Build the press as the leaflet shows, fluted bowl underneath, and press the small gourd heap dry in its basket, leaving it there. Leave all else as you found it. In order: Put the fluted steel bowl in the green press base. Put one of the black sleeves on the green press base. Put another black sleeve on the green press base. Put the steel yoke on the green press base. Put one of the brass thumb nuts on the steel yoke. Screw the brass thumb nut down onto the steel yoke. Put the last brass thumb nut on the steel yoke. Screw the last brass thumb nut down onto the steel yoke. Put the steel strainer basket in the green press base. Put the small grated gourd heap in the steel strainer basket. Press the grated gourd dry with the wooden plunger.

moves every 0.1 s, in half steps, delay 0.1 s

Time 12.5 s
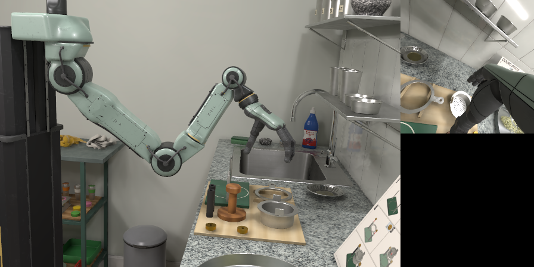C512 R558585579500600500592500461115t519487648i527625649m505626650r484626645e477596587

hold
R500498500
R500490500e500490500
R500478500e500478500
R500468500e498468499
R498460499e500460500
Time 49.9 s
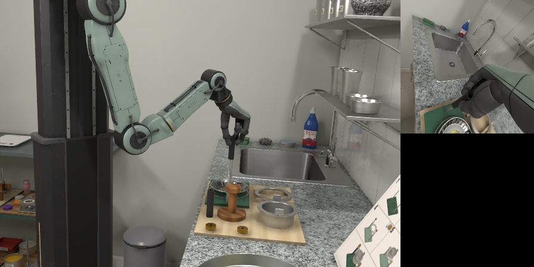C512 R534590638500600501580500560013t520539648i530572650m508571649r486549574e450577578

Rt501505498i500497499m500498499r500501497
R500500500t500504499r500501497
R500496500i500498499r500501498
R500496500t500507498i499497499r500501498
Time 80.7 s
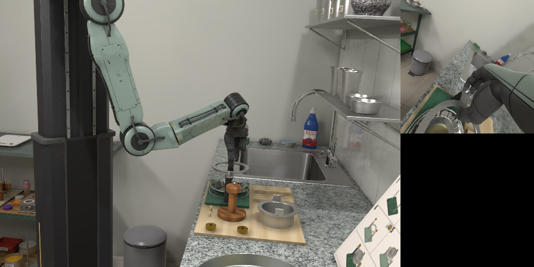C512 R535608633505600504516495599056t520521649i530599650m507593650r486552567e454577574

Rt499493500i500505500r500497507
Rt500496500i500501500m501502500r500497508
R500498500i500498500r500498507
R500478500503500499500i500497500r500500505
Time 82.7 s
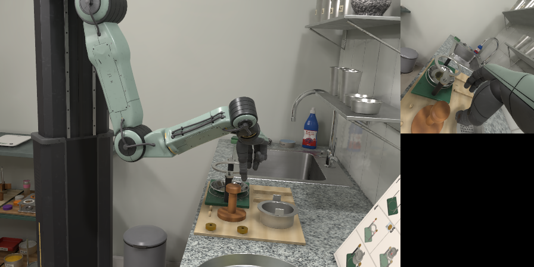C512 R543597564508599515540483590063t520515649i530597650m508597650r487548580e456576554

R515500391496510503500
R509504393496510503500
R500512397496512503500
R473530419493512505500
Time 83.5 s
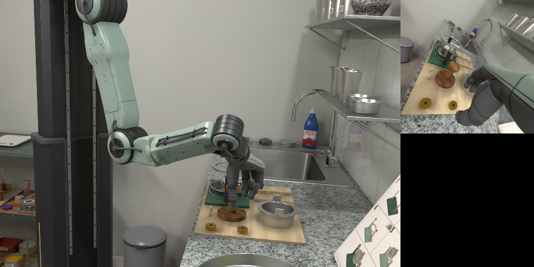C512 R528612536503600505556494583063t520515649i530597650m508597650r487548580e448578551

R421562528490506506500
R434552520493506505500
R450538515496504504500
R473520509496502503500
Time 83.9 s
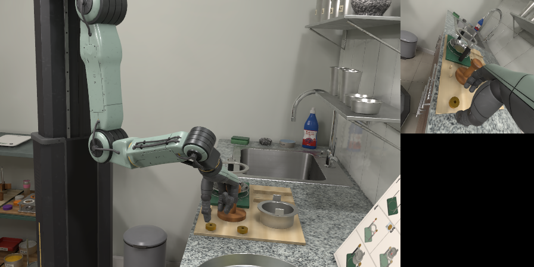C512 R515622540501600501559499581063t520515649i530597650m508597650r487548580e433580562

hold
hold
hold
hold
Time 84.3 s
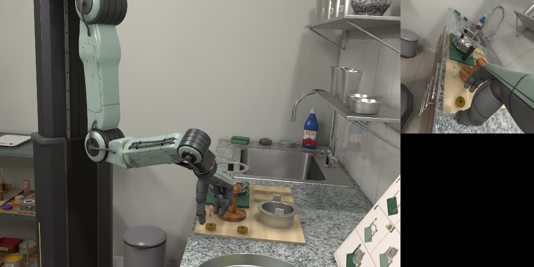C512 R514623540500600500559500581063t520515649i530597650m508597650r487548580e432580562

hold
R500516500t500503500i500497500m500497500
R500532500t500505500i500495500m500495500
R500536500m500495500
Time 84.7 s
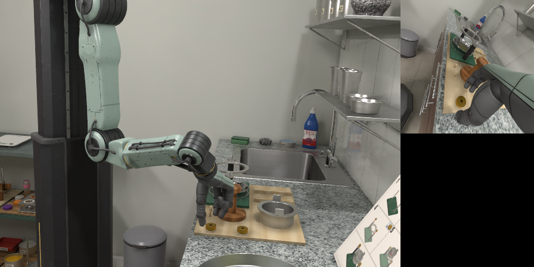C512 R514626540500600500559500581058t520517649i530595650m508594650r487548580e432580563

R500532500t500504500i500495500m500495500
R500518500t500504500i500495500m500496500
Rm500497500
Rt499504500
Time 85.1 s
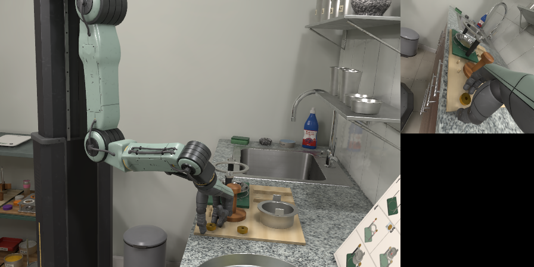C512 R514630540500600500559500581048t520522649i530589650m508589650r487548580e431580563

Rt500505499i500497499m500497499r500500499
Rt499500500i500499500m500498500r500500501
Rt500502500i500496500m500496500
Rt500505501i500493501m500493501r500500501
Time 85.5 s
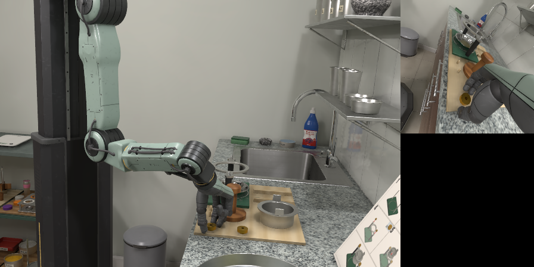C512 R514630540500600500559500581043t519524648i530587650m508586650r487548580e431580563

Rt500509500i500490500m500496500
Rt500506500i500495500m500495500
Rt500505500i500496500m500495500
Rt500504500m500496500
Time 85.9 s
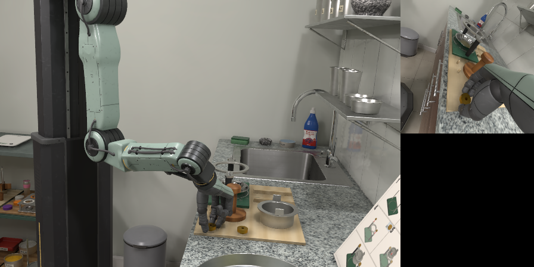C512 R514630540500600500559500581028t520532649i530579650m508579650r487548580e431580563

Rt500506499i500496499m500498499r500500499
Rt501516495i499492497m500494497r500500496
Rt502520494i499490497m499492496
R500496500t501514496i499493498m499494498r500500496
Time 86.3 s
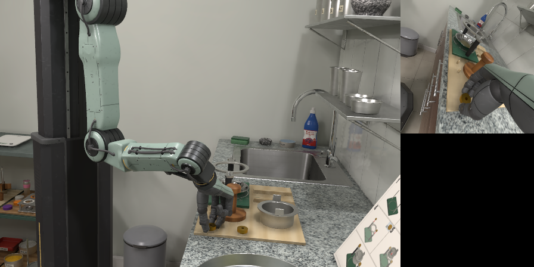C512 R514630540500600500559500581024t519535648i531577650m508578649r487548577e431580563

R504472500t501510498r500500497
R513446502500498500500r500500497
R534430508502494501500r500500497
R559424512502492501500i499494499r500501497
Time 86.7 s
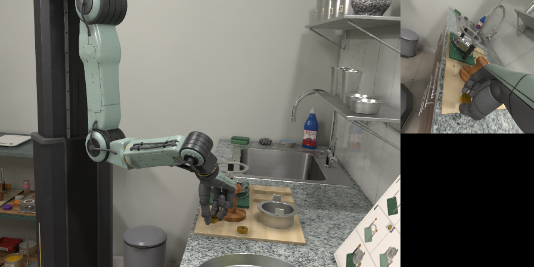C512 R518620541500600500557500582024t519534649i531576650m507578649r487548573e435580560

R572424514500492500500t501512497r500501497
R572426516500492500500i499494499r500501497
R570428522500490500500r500501497
R565428531502490501500t501510497m501496498
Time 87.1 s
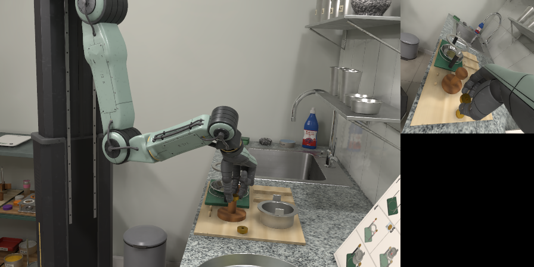C512 R533604544500600499552501586024t519534649i531576650m507578649r486550569e451577553

R553436551503490499500t501509498m501496499r500501498
R539452573501488498500i499495498r500502499
R519470592500488500500
R501486601500490500500
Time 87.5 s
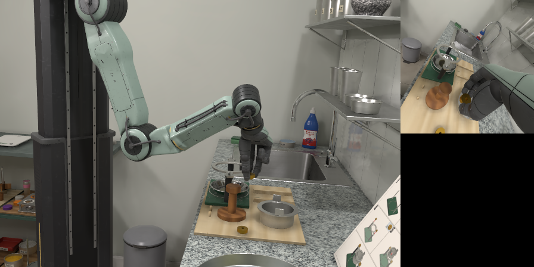C512 R542593560499600499544501590024t519533648i530576650m508578650r486552568e461574554

R491496603501490498500t502510498
R486498603503490499500t502511498
R486500603503492499500i499494499
R487502601503490499500m499495498
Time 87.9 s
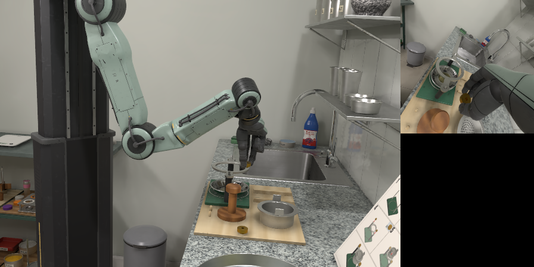C512 R540592583500600499537501593024t520534649i530577650m508578650r486552568e459576561

R489502602503490499500
R488500604501490498500t501509498i500495499
R486500603500490500500t501508498m500497499
R486500603502490501500t501507498
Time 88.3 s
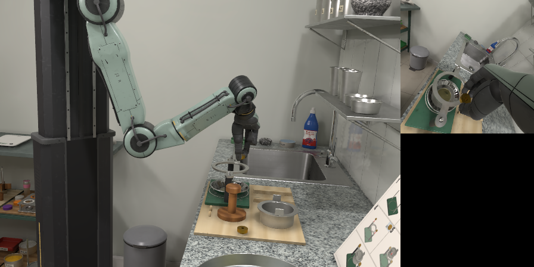C512 R538592606500600499530501595024t520534649i531577650m508578650r486552568e459576568

R489500602503490499500t501506498
R489502602503490499500t501506499i499496499m500498499r500499500
R490506600503490499500t501507499r500499501
R490512596503490499500t501509498i499495498m500497499
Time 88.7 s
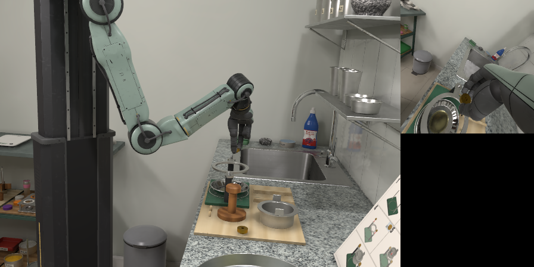C512 R535593631500600499521501598025t520533649i531576650m508578650r486551568e461574575

R493526568503492499500r500501500
R495536536501494498500r500501499
R499524511i499495499m500496499
R500508500t502510498i499494499
